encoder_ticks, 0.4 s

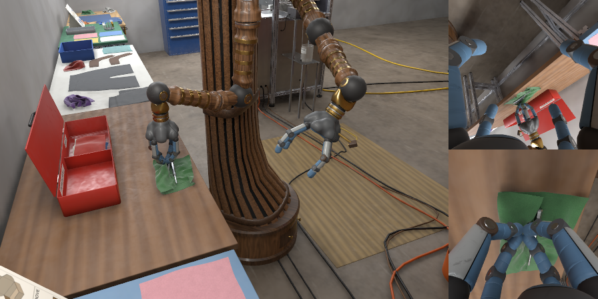R joints 66 -4 47 115 3 -111 -115, -106 -626 894, -2 -2 -100, 100 4 -2, 4, tips 0 -13 175, 12 0 174, 1 10 174, -10 -3 174. L joints -49 60 -34 26 65 -75 -170, 406 -547 990, -44 -39 -81, 70 -72 -2, 160, tips 0 89 179, 90 0 179, 0 -90 179, -90 0 179. Torso joints 530. Base. Camera 643 -1505 1599, -41 76 -51, 89 46 -3
2805,2001,2584,3359,2081,790,741,4,0,-13,175,12,0,174,1,10,174,-10,-3,174,1491,2729,1664,2346,2788,1200,117,160,0,89,179,90,0,179,0,-90,179,-90,0,179,530,0,0,2048

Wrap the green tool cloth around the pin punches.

2802,1994,2580,3368,2082,792,749,0,0,-5,170,-2,0,166,0,-4,166,3,0,166,1491,2729,1664,2346,2788,1200,117,159,0,90,179,90,0,178,0,-89,178,-90,0,178,530,0,0,2048
